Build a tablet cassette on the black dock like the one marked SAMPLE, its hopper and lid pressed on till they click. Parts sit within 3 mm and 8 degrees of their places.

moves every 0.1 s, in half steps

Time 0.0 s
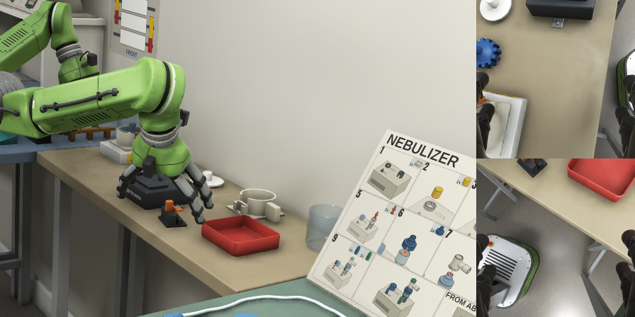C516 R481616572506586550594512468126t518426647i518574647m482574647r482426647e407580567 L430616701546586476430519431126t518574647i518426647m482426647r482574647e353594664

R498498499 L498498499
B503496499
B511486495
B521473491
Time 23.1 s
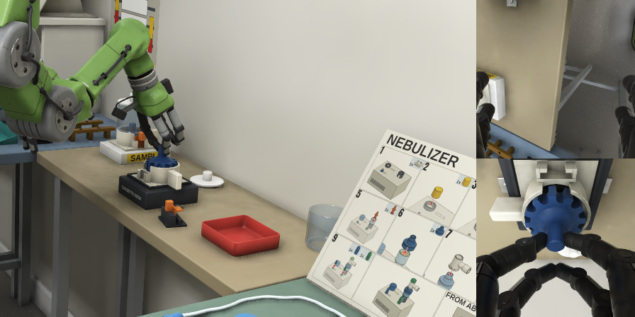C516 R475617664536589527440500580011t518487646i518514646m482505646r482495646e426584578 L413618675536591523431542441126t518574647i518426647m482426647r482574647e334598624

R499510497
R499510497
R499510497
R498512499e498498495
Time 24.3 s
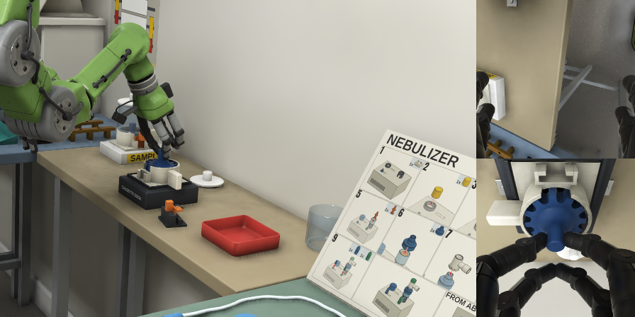C516 R475619664536589527440500580011t518487646i518514646m482505646r482495646e426584578 L413618675536591523431542441126t518574647i518426647m482426647r482574647e334597624

R499498497503486499500
R496496499504472495500
R496496499504464495500
R496498499503464499500
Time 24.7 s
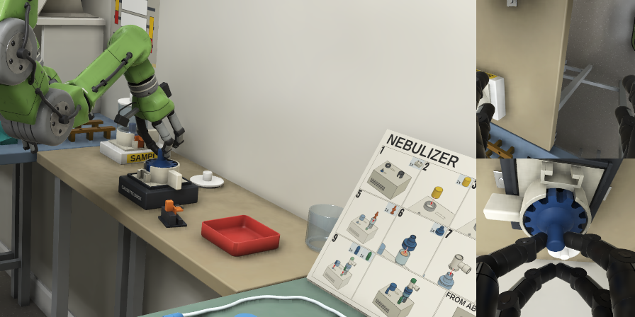C516 R475619664533588535427500569011t518487646i518514646m482505646r482495646e425585574 L413618675536591523431542441126t518574647i518426647m482426647r482574647e334597624

R496498499500464500500
R497500501501464498500
R497502501501464498500
R498506499500466500500
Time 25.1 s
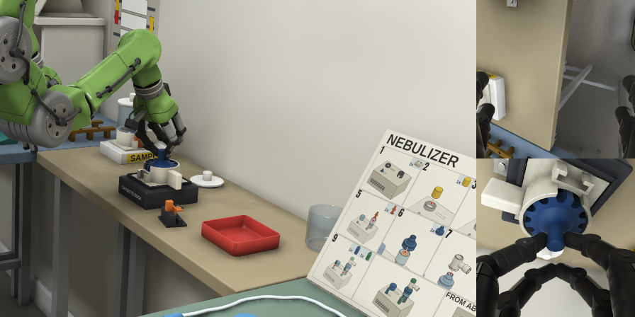C516 R474619665523588542412500548011t518487646i518514646m482505646r482495646e425585573 L413618675536591523431542441126t518574647i518426647m482426647r482574647e334597624

R498508499500476500500
R498510499
R498510499
R499508497
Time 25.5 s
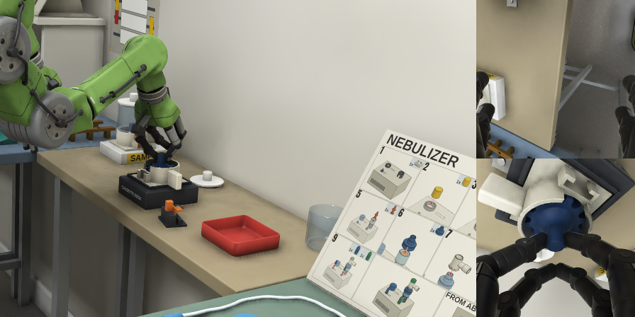C516 R474621665518588544407500538011t518487646i518514646m482505646r482495646e425585572 L413618675536591523431542441126t518574647i518426647m482426647r482574647e334597624

R499508497
R499508497
R498506499
hold
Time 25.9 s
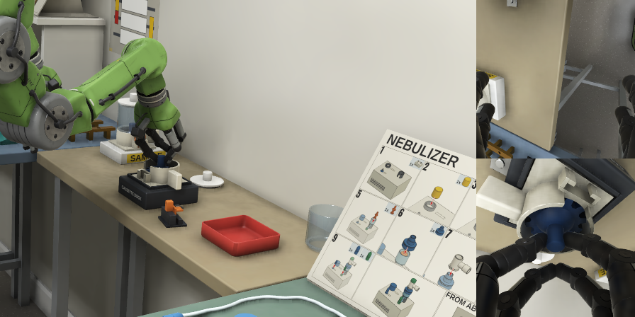C516 R474623665519588544408500538011t518487646i518514646m482505646r482495646e425586572 L413618675536591523431542441126t518574647i518426647m482426647r482574647e334597624

hold
R498500499t500512495i500482492m500483491r500517491
R498498499t500501500i500498500m500498500r500502500
Rt500499500i500501500m500501500r500499500
Rt500499500i500501500m500501500r500499500
Rt500499499i500501499m500501499r500499499
R501498498t500498499i500502499m500502499r500498499
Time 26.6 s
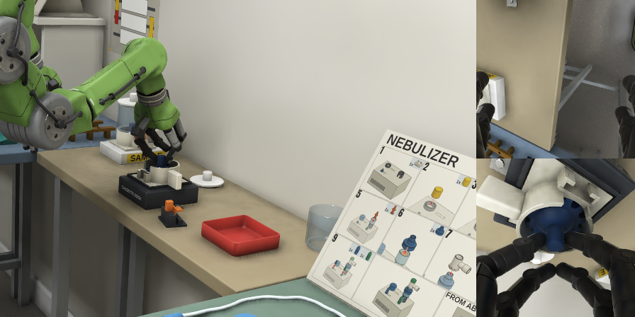C516 R474622665519588544408500538016t518484646i518516646m482507647r482492646e425586572 L413618675536591523431542441126t518574647i518426647m482426647r482574647e334597624

Rt500492500i500509500m500511500r500489500
Rt500488500i500512500m500517500r500484500
Rt500492501i500509501r500485501
R499496497t500498500i500503500m500510500
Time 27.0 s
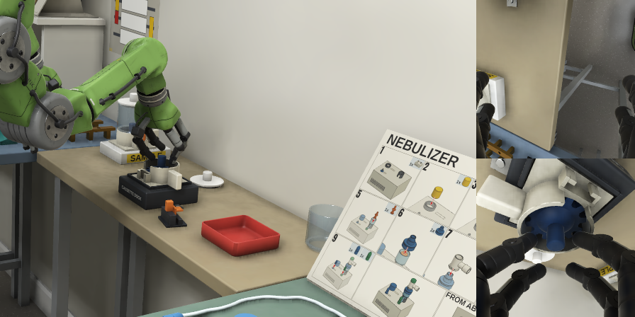C516 R474622665518588544408500538036t518474646i518526646m482520646r482479646e425586572 L413618675536591523431542441126t518574647i518426647m482426647r482574647e334597624

R500478496
R500462489499504502500i500498500
R503466463496518505500
R506482432493534508500
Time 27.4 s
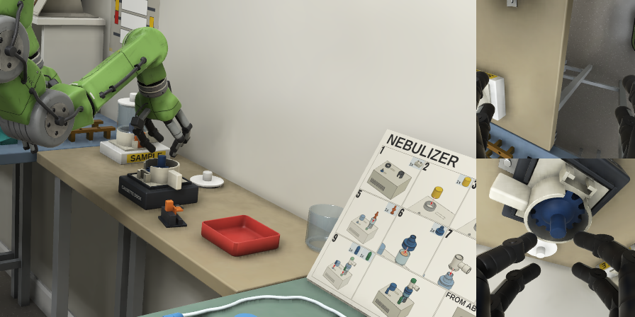C516 R474617662519588543410499543034t518475646i518525646m482525646r482476647e425584571 L413618675536591523431542441126t518574647i518426647m482426647r482574647e334597624

R507500411492550510500
R508512403490560509500
R511520402491564507500
R511524402492566505500
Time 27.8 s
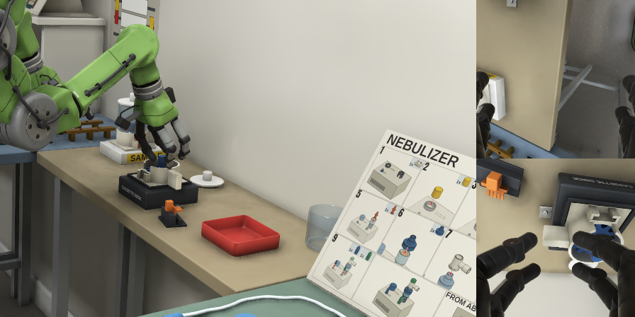C516 R476618642527592529433497574034t518475646i518525646m482525646r482475647e420584563 L413618675536591523431542441126t518574647i518426647m482426647r482574647e334597624

R513530407493562502500
R516536416494552500500
R516540444496532499500
R514538473498514499500
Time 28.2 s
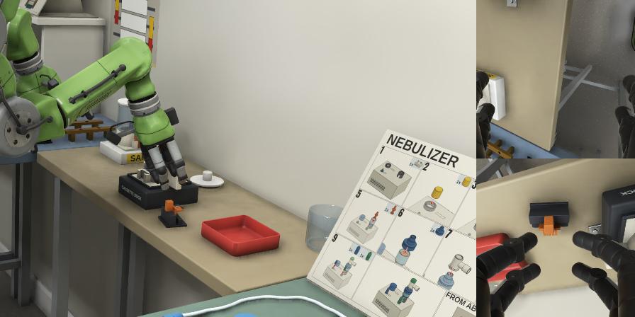C516 R479626626534593515463499593034t518475646i518525646m482525646r482475647e414585556 L413618675536591523431542441126t518574647i518426647m482426647r482574647e334597624

R509524493
hold
hold
hold
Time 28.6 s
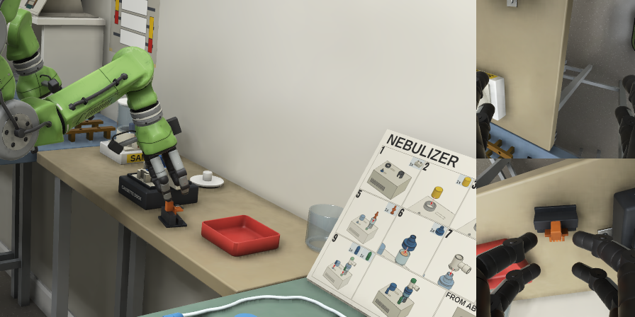C516 R481629625535593514465499594034t518475646i518525646m482525646r482475647e414586556 L413618675536591523431542441126t518574647i518426647m482426647r482574647e334597624

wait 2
R498500499
R497502501
hold
R498500499
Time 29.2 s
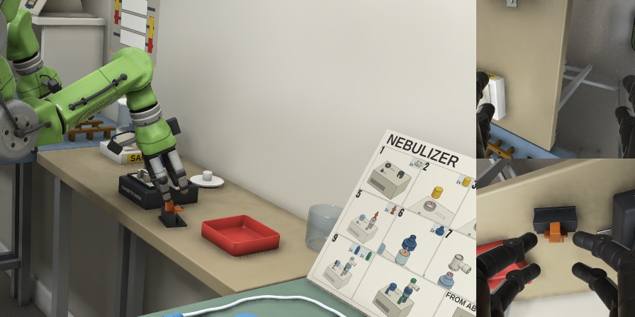C516 R480629625535593514465499594034t518475646i518525646m482525646r482475647e414586556 L413618675536591523431542441126t518574647i518426647m482426647r482574647e334597624

hold
hold
R504506501500498500500t500504500i500496500m500496500r500505500
R507514505500496500500
R509520505498496499500t500504500m500496500r500505500
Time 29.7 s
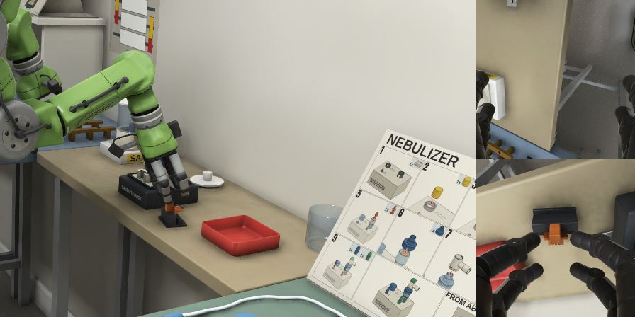C516 R481631625534593514463500593027t518478646i518522646m482522646r482479647e414587556 L413618675536591523431542441126t518574647i518426647m482426647r482574647e334597624

R509520503501496498500t500504500i500496500m500496500r500505500
R506518502t500504500i500496500m500496500r500505500
R504512500t500504500m500496500r500505500
R502506501500500500500t500504500i500496500m500496500r500505500
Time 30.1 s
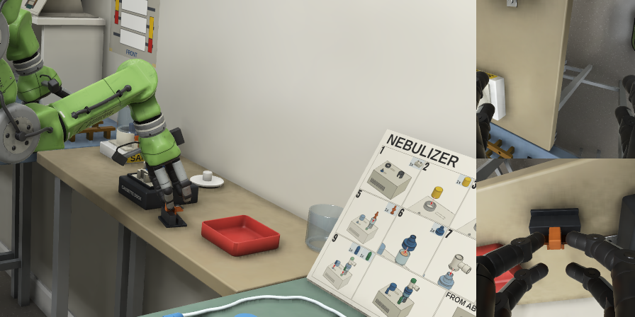C516 R483634626535593515462500592019t518483646i518518646m482518646r482484647e415588556 L413618675536591523431542441126t518574647i518426647m482426647r482574647e334597624

Rt500504500i500496500m500496500r500505500
Rt500504500m500496500r500505500
Rt500504500i500496500m500496500r500505500
Rt500504500i500496500m500496500r500505500
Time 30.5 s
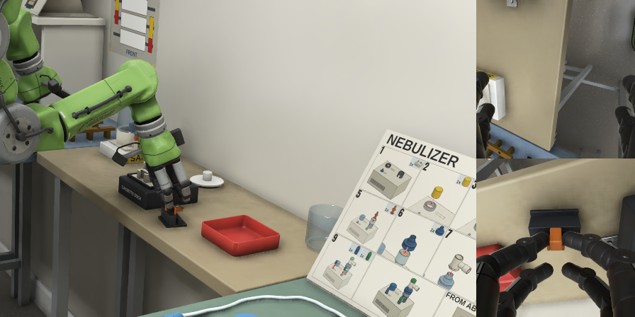C516 R483635626534593514462500592010t518488646i518514646m482513646r482490647e415588557 L413618675536591523431542441126t518574647i518426647m482426647r482574647e334597624

Rt500504500m500496500r500505500
Rt500499500i500501500m500496500r500505500
Rm500495500
Rm500495500
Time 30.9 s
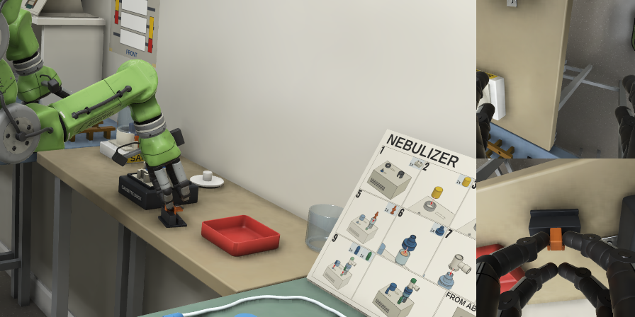C516 R483635626534593514462500592011t518487647i518515647m482509647r482494647e415588557 L413618675536591523431542441126t518574647i518426647m482426647r482574647e334597624

Rm500495500
Rt500505498i500493497m500494497r500508496
Rt500502500i500498500m500497499r500502499
R498494499t500499500m500497499
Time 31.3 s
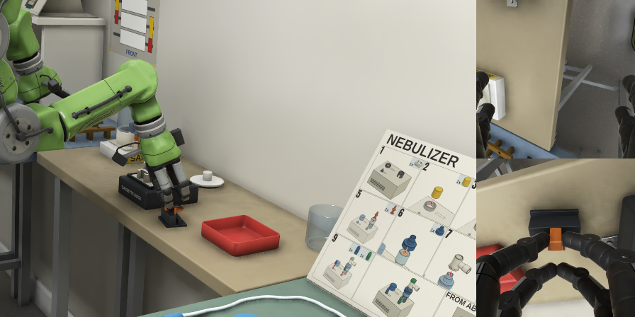C516 R483635626534593514462500592010t518488646i518514646m482508647r482495647e415588557 L413618675536591523431542441126t518574647i518426647m482426647r482574647e334597624

R498470499t500507497i500489496m500486494r500513494
R497446501500498500500t500516492i500477488m500475486r500525485
R493428512500496500500t500522489i500470483m500468480r500533479
R481424529497492501500i500472484r500532479
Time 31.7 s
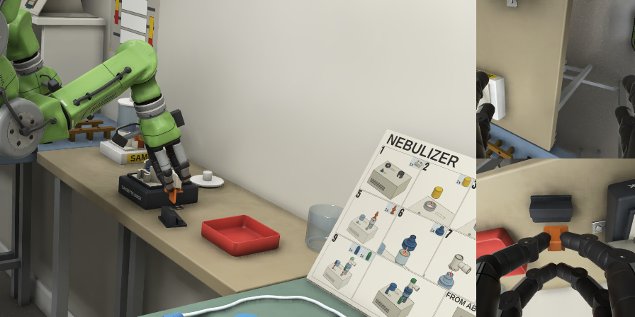C516 R482623628534593515460500592006t518490646i518511645m482506646r482496646e416586558 L413618675536591523431542441126t518574647i518426647m482426647r482574647e334597624

R465432553497486501500
R451448576497480501500
R444464588497478503500e527480548 Le500502500
R443476592499480504500
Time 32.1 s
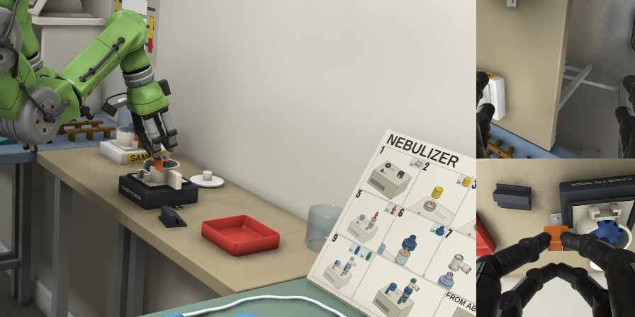C516 R472613644531593517448501585006t518490646i518512645m482506646r482496646e421582566 L413618675536591523431542441126t518574647i518426647m482426647r482574647e334598624

R447492581499484502500
R457506565502488501500
R473520539
R487528517
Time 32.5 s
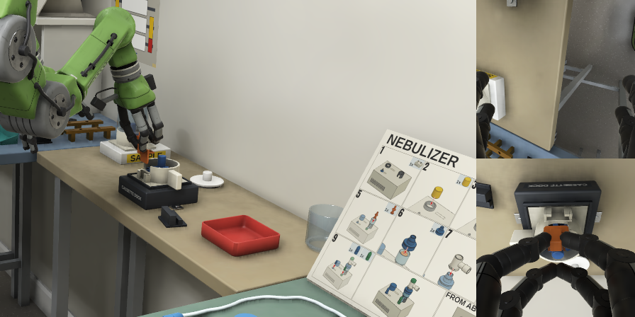C516 R464615656530594519442501582006t518490646i518512645m482506646r482496646e424582574 L413618675536591523431542441126t518574647i518426647m482426647r482574647e334598624

R497522501
hold
hold
hold
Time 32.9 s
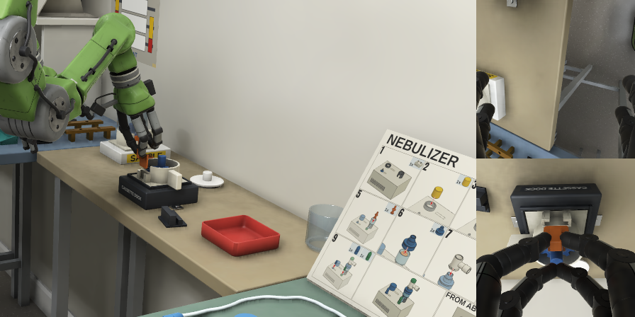C516 R464617656529594520442501582006t518490646i518512645m482506646r482496646e424583574 L413618675536591523431542441126t518574647i518426647m482426647r482574647e334598624

hold
R498502499
R500506500500502500500
R500508500
R501508498500504500500
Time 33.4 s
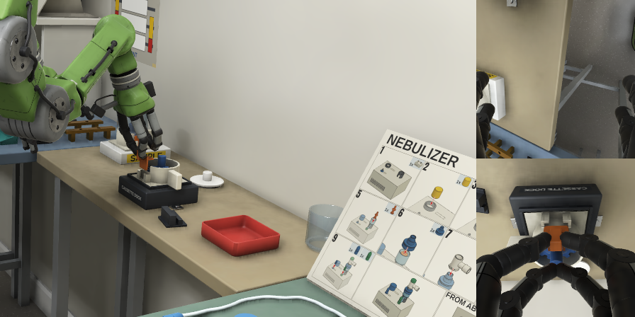C516 R464619656529594520443501582006t518490646i518512645m482506646r482496646e424583574 L413618675536591523431542441126t518574647i518426647m482426647r482574647e334598624

R501508498
R502506501
R502506501
R502506501
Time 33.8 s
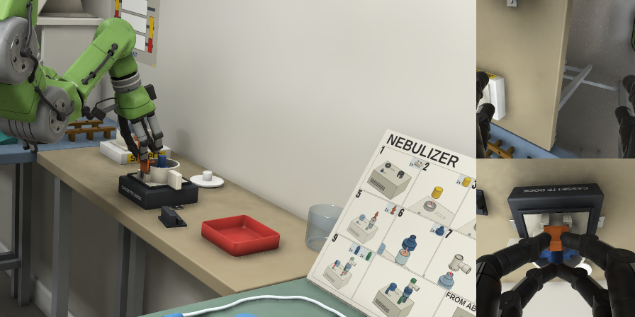C516 R465620656530594519444501583006t518490646i518512645m482506646r482496646e424584574 L413618675536591523431542441126t518574647i518426647m482426647r482574647e334598624

R500508500
R499510497
R497510497
R499510497
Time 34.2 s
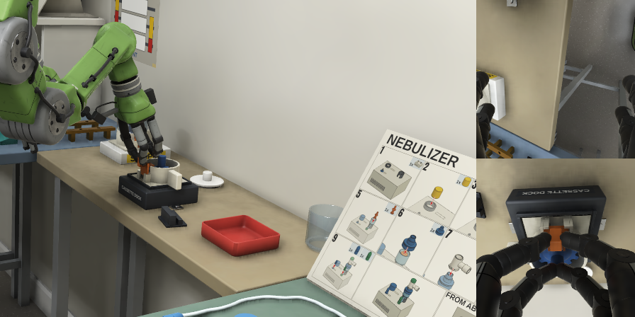C516 R465622656530594519444501583006t518490646i518512645m482506646r482496646e424584574 L413618675536591523431542441126t518574647i518426647m482426647r482574647e334598624

R498508499
R499508497
R499510497
R499510497
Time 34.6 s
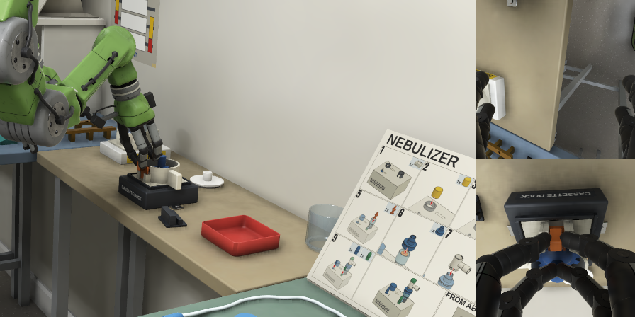C516 R465624656530594519444501583006t518490646i518512645m482506646r482496646e423585573 L413618675536591523431542441126t518574647i518426647m482426647r482574647e334598624

hold
hold
R500498500t500515492i500478489m500476486r500524485
R500496500t500505498i500492497m500491496r500509496
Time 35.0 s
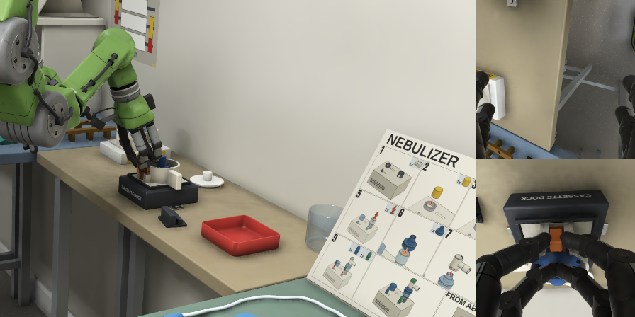C516 R464625656530594519444501583006t518490646i518512645m482506646r482496646e423585573 L413618675536591523431542441126t518574647i518426647m482426647r482574647e334598624

Rt500499500i500501500m500501500r500499500
Rt500499500i500501500m500501500r500499500
Rt500499500i500502500m500502500r500499500
Rt500498500i500502500m500502500r500498500
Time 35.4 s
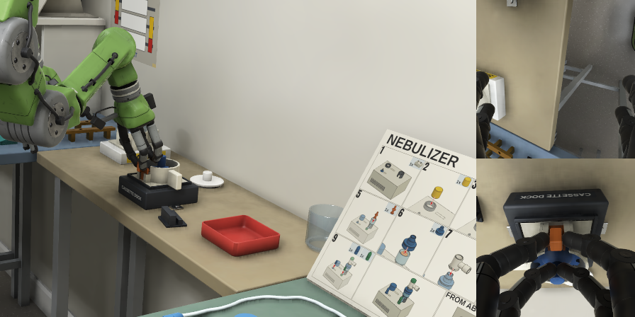C516 R465625656530594519444501583011t518487646i518514646m482508647r482493647e423585573 L413618675536591523431542441126t518574647i518426647m482426647r482574647e334598624

Rt500494500i500505500m500506500r500494500
Rt500488500i500512500m500514500r500484500
Rt500484501i500516501m500519500r500479500
R501494498t500482501i500519501m500521500r500477500
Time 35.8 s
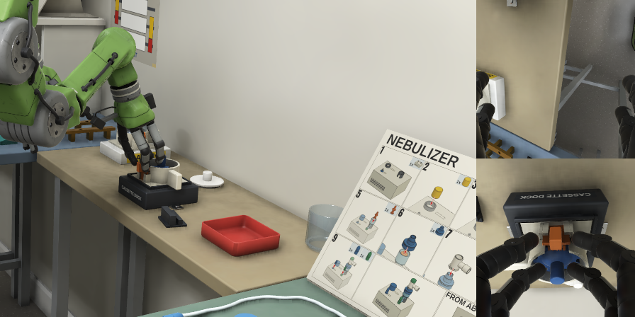C516 R465625656530594519444501583037t518473647i518527646m482523647r482478647e423585573 L413618675536591523431542441126t518574647i518426647m482426647r482574647e334598624

R503474497t500482501i500520501m500521500r500479500
R509452493t500481500i500520500m500520500r500480500
R536446477500502500500t500481500i500520500m500520500r500481500
R566454460500504500500t500486499i500515499m500516499r500484499
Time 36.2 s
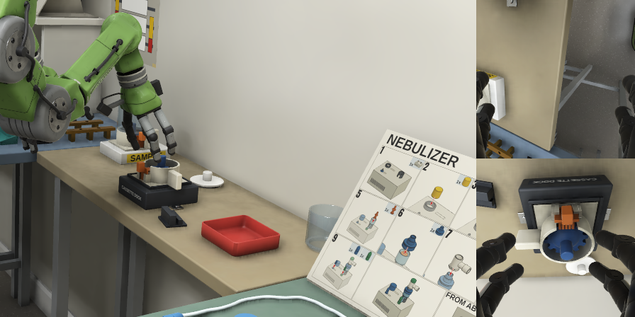C516 R470616653530594519445500583084t518450647i518550647m482547647r482454647e424583574 L413618675536591523431542441126t518574647i518426647m482426647r482574647e334598624

R590470448501506498500t500494499i500507499
R602484442499508497500i500501500m500505500
R608496437499510497500i500499500r500498500e516494497
R608502437501512498500e517496500
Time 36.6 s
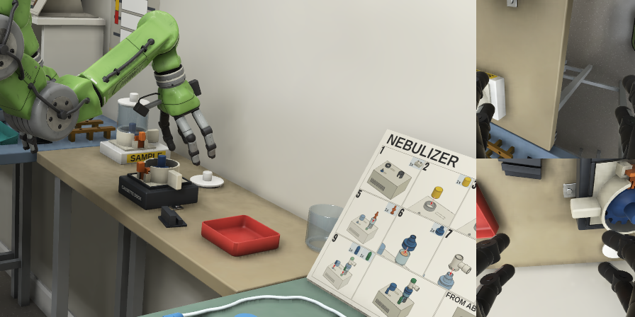C516 R491613641531593518449500586090t518447646i518554647m482554647r482447646e427582573 L413618675536591523431542441126t518574647i518426647m482426647r482574647e334597624

R608506437501512496500e523500502
R608508437500510496500t500499500e530502507
R608506437500510496500e537500509
R608506437501510496500e541498509
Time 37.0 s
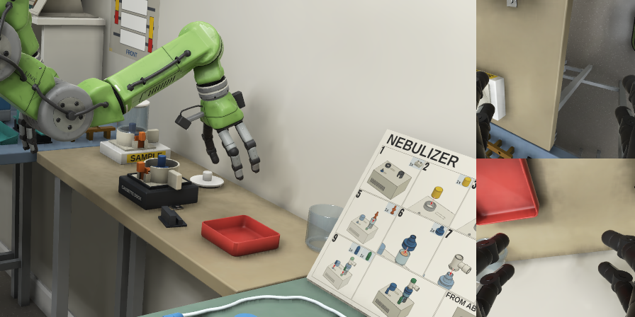C516 R514614628534593516456500590091t518447646i518554647m482554647r482446647e433581574 L413618675536591523431542441126t518574647i518426647m482426647r482574647e334598624

R608508437501510496500
R608506437501510496500
R608506437501510496500
R608508439501510496500
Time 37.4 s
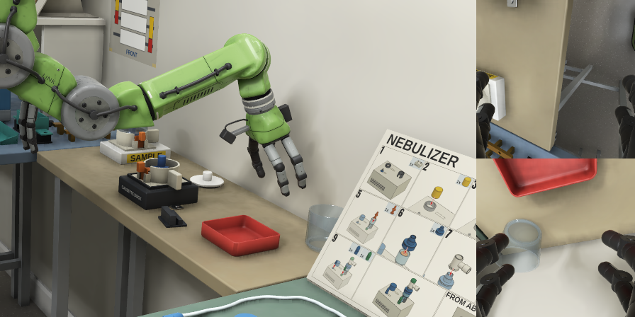C516 R536616615536592515462499592091t518446646i518554647m482554647r482446647e445580576 L413618675536591523431542441126t518574647i518426647m482426647r482574647e334598624

R601514445500508496500
R589520454500506496500
R563528472
R536530490
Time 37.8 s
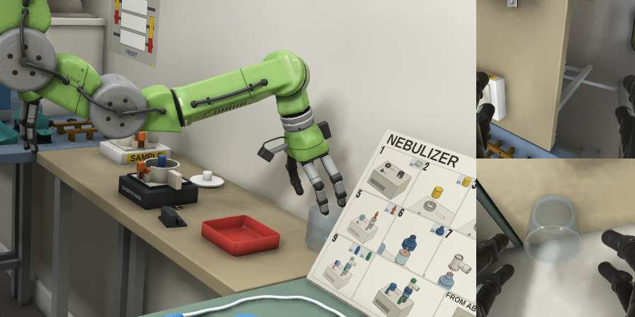C516 R553621607537592514465500594091t518446646i518554647m482554647r482446647e457578576 L413618675536591523431542441126t518574647i518426647m482426647r482574647e334598624

R513520500
R502506501
hold
hold
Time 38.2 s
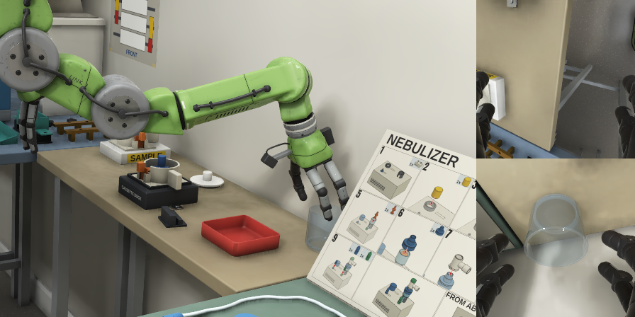C516 R554623608538591514465500594091t518446646i518554647m482554647r482446647e458579576 L413618675536591523431542441126t518574647i518426647m482426647r482574647e334598624

hold
hold
R499508502t500505500i500495500m500496500r500505500
R501516503
R505522504i500495500m500496500r500505500
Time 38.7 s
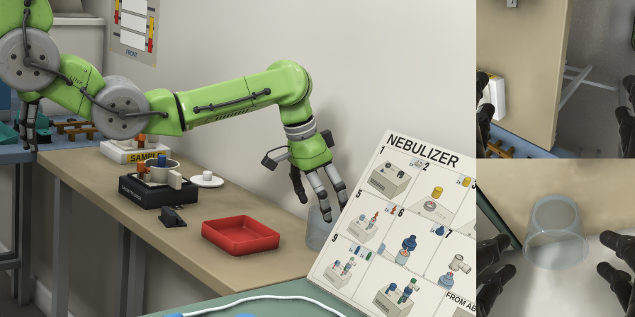C516 R554625608538592514465500594084t518450646i518550647m482552647r482450647e458579576 L413618675536591523431542441126t518574647i518426647m482426647r482574647e334598624

R509524505t500502500i500495500m500496500r500505500
R509526505i500495500m500496500r500505500
R508524503t500502500i500495500m500496500r500505500
R506518502t500503500i500495500m500496500r500505500
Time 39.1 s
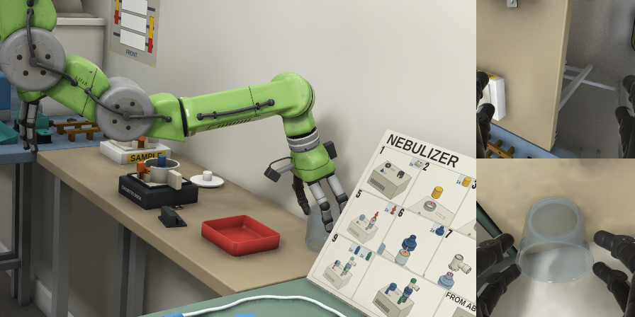C516 R557631609538592514465500594077t518452646i518545647m482547647r482455646e460580577 L413618675536591523431542441126t518574647i518426647m482426647r482574647e334598624

R504510501t500504500i500495500m500495500r500505500
R500506500i500495500r500505500
Rt500504500i500495500m500495500r500501500
Rt500505500i500500501m500495500
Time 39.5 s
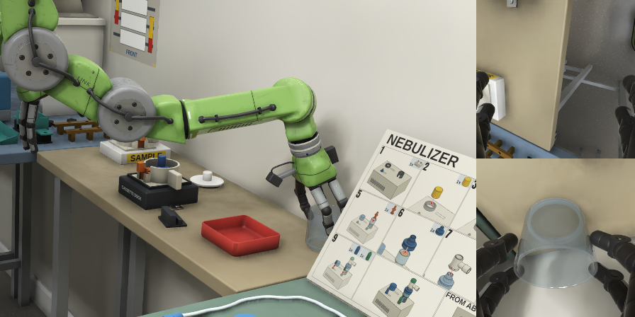C516 R557632609538591514465500594069t518456646i518542647m482543647r482458646e460580577 L413618675536591523431542441126t518574647i518426647m482426647r482574647e334598624

Rt500505500i500501500m500500499
Rt500501500i500498500m500499500r500502500
Rt500511499i500480497m500482498r500518498
Rt500522496i500464491m500465492r500534492
Rt500531493i500455485m500456486r500544487
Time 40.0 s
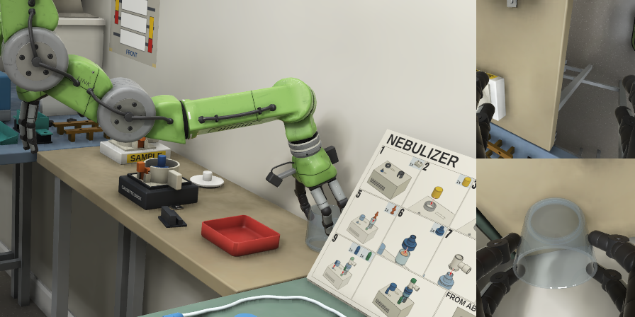C516 R557632609538591514465500594064t518459646i518540647m482540647r482459646e460580577 L413618675536591523431542441126t518574647i518426647m482426647r482574647e334598624

Rt500530492r500544486
Ri500458486m500459487
R497494501
R490476505
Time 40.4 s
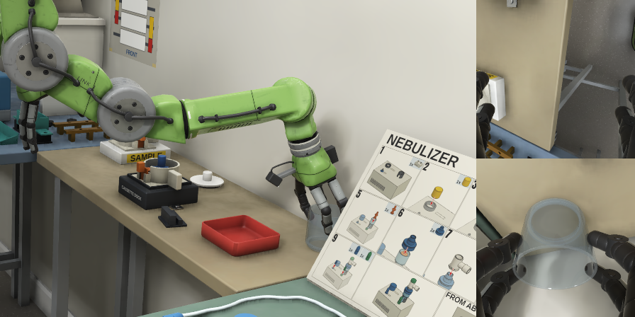C516 R557632609538592514465500594063t519460646i518539646m482539646r482460646e460580577 L413618675536591523431542441126t518574647i518426647m482426647r482574647e334598624

R476456513
R448450530502498501500
R421452546500494500500
R405458557500492500500
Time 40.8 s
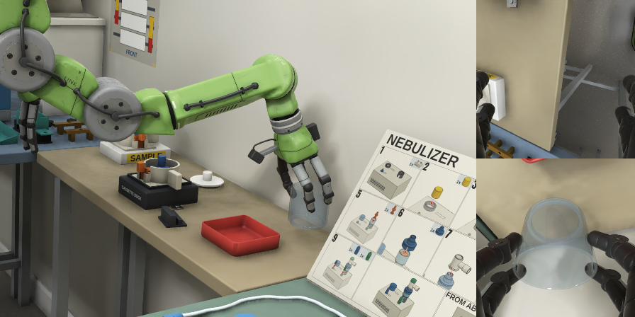C516 R546622616538591515463500593063t519460646i518539646m482539646r482460646e454580578 L413618675535591523431542441126t518574647i518426647m482426647r482574647e334598624

R400462559499490502500
R401466562499490502500
R401468562499490502500e451494501 Le502502501
R401470560499490502500
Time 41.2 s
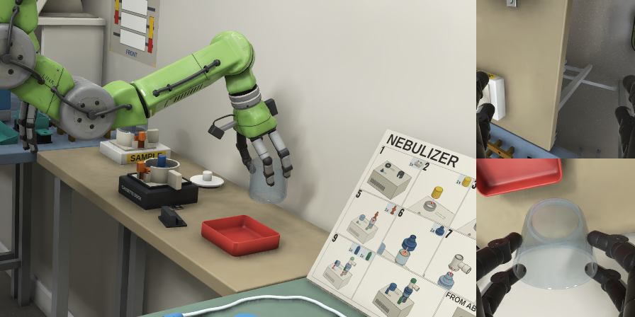C516 R525615629537591517456501590063t519460646i518539646m482539646r482460646e442581578 L413618675535591523431542441126t518574647i518426647m482426647r482574647e334598624

R399468559499490502500
R400468559499490502500
R399468561499490502500
R401468562499490502500
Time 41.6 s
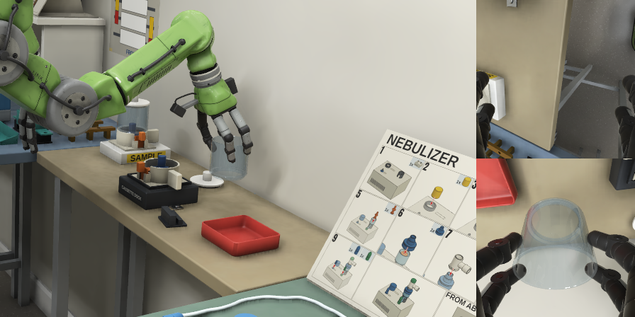C516 R505609641535592519450501587063t519460646i518539646m482539646r482460646e434580578 L413618675536591523431542441126t518574647i518426647m482426647r482574647e334598624

R401468560502488501500
R400468557502490501500
R400468559499490502500
R402472558499492502500
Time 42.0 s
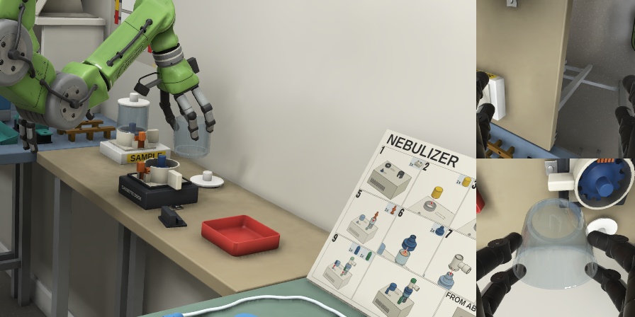C516 R485602654534592521444501583063t519460646i518539646m482539646r482460646e430579580 L413618675536591523431542441126t518574647i518426647m482426647r482574647e334598624

R410480554500494500500
R430502540500496500500e488496510
R454524528e490502503
R476540513501498503500
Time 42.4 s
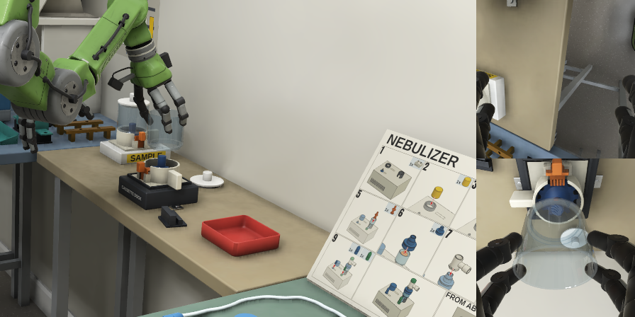C516 R472604662534592521443502582063t519460646i518539646m482539646r482460646e427578582 L413618675536591523431542441126t518574647i518426647m482426647r482574647e334598624

R491540501
R499526497
hold
hold
hold
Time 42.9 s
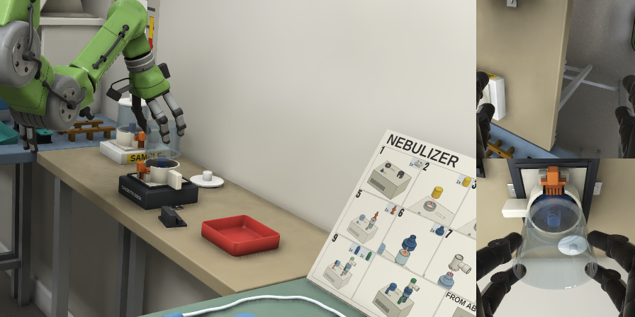C516 R472609662533592522442501582063t519460646i518539646m482539646r482460646e427580581 L413618675536591523431542441126t518574647i518426647m482426647r482574647e334598624

R499502497
R499506497
R501510498499500502500
R501510498
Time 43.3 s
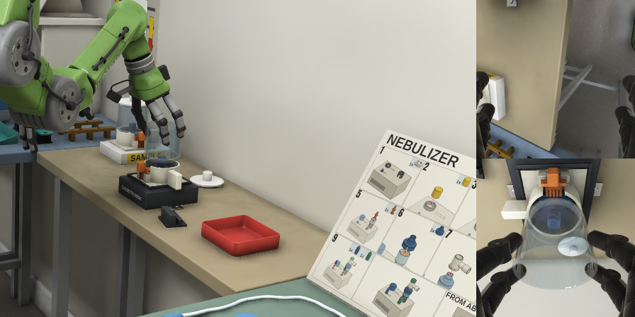C516 R472610662533592522442501582063t519460646i518539646m482539646r482460646e427580581 L413618675536591523431542441126t518574647i518426647m482426647r482574647e334598624

R501510498499500502500
R500510500
R498510499
R499510497
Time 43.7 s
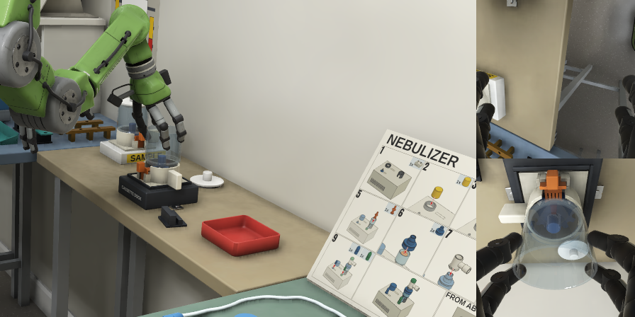C516 R472612662532592522442501582063t519460646i518539646m482539646r482460646e427581581 L413618675536591523431542441126t518574647i518426647m482426647r482574647e334598624

R499514497
R499514497
R501498498
R500498500
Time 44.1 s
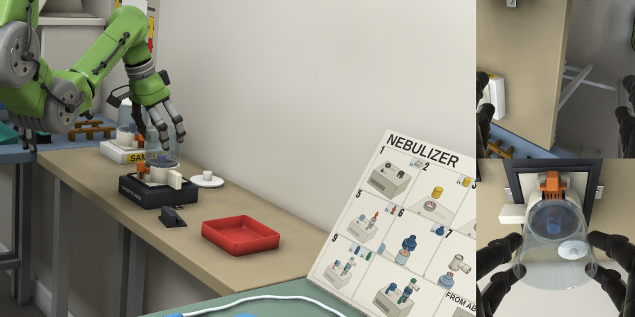C516 R472613662532592522442500582063t519460646i518539646m482539646r482460646e427581581 L413618675536591523431542441126t518574647i518426647m482426647r482574647e334598624

hold
hold
hold
R499500497
